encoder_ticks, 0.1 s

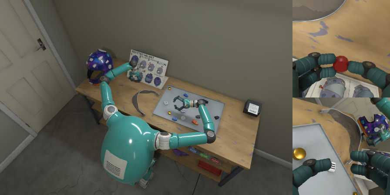R joints 82 79 -51 94 -23 67 123, 496 -136 922, -19 93 -32, 40 37 84, 28, tips 0 -23 129, 12 21 131, -12 22 131. L joints 108 75 -62 84 -85 100 146, 579 317 902, 0 0 -100, -35 94 0, 16, tips 0 18 129, 12 -16 131, -12 -15 130. Torso joints 344. Base. Camera -407 -442 2211, 52 34 -79, 50 -87 -5
2980,2944,1463,3123,1785,2808,3451,28,0,-23,129,12,21,131,-12,22,131,3282,2905,1344,3004,1085,3187,3704,16,0,18,129,12,-16,131,-12,-15,130,344,0,0,2048

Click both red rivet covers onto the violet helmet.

2979,2946,1464,3126,1786,2805,3451,28,0,-23,129,12,21,130,-12,22,131,3282,2906,1344,3006,1085,3188,3705,2,0,6,123,12,-3,124,-12,-3,123,344,1,-2,2056
